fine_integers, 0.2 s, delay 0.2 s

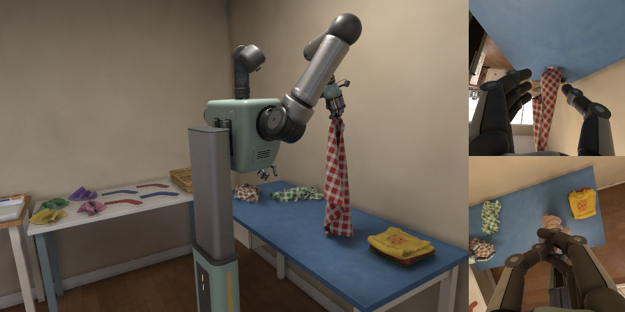R 477 -105 1436, 32 -1 -95, -24 -97 -7, 0, tips 0 2 140, 23 -6 141, 0 16 150, -23 -5 141. L 469 362 1061, -1 -75 -67, 100 0 0, 50, tips 0 34 145, 23 -33 147, 0 -33 147, -23 -33 147. Base. Camera -630 -1044 1559, 51 84 -21, 85 -53 -5
47725,-10455,143555,-30416,3936,-4979,0,0,191,14028,2303,-552,14086,0,1601,14951,-2303,-507,14145,46869,36241,106121,17270,17222,-7757,4974,0,3440,14494,2303,-3287,14674,0,-3304,14658,-2303,-3293,14665,0,0,0

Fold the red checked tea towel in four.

47650,-7043,140468,-30560,3455,-4554,0,0,1373,13256,2303,-575,14070,0,-748,14011,-2303,-485,14082,46847,36227,106136,17271,17215,-7757,5022,0,3451,14483,2303,-3235,14669,0,-3248,14651,-2303,-3253,14660,-2,6,-4
